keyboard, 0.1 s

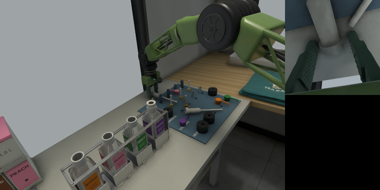R 0 498 867, 0 100 0, -70 0 -72, 50. Base. Camera 500, -6 49 87, 99 13 0

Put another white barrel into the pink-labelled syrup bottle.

> x22
